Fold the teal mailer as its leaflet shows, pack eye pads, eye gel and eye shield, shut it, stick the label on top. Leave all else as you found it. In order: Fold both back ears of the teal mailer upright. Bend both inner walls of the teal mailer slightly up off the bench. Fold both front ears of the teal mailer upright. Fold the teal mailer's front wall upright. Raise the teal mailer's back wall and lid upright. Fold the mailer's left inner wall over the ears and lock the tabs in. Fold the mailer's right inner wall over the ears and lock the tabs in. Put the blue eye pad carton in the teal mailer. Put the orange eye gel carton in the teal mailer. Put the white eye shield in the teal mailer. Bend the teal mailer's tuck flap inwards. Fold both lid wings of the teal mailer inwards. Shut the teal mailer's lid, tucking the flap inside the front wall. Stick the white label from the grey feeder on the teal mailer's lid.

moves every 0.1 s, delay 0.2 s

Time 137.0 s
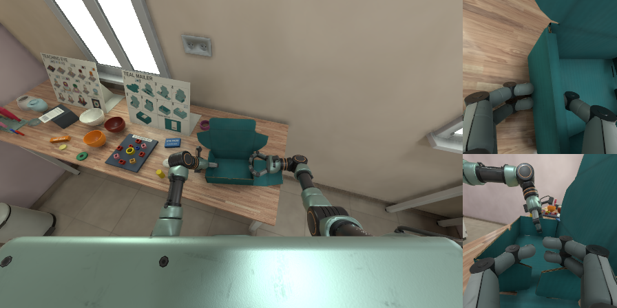C557 R520665341400506506505484599009t500486630i512512630m488513631e570623268 L472682347540585536592466479019t500520629i512484630m488484629e449629247 E500557

Rt500498501m500499500 Lt500485493i500512494m500511495
hold
hold
Rt500497501 L500500500t500485491i500513493m500512494
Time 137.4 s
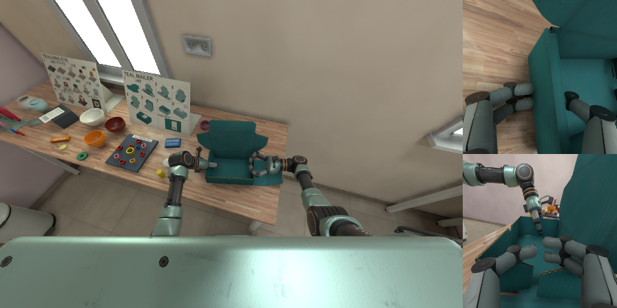C557 R520665341400507506505485599006t500488629i512512630m488511630e570623269 L472682347540585536592466479018t500520629i512484630m488484629e448629248 E500557

hold
L500499500t500484491i500514493m500513493
hold
Rt500497502m500501501
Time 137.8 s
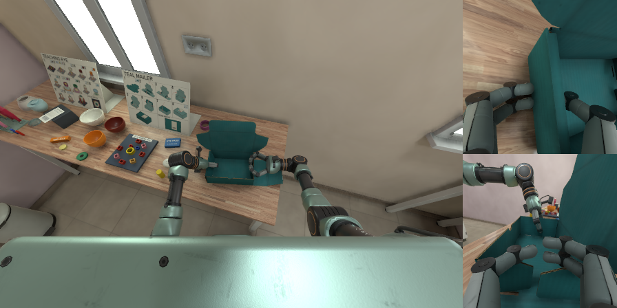C557 R520665341400507506505485599006t500488629i512512630m488511630e570624268 L472681347539585535592466479018t500519629i512484630m488484630e449629247 E500557

Rt500496502
hold
hold
Rm500502500 L500498500
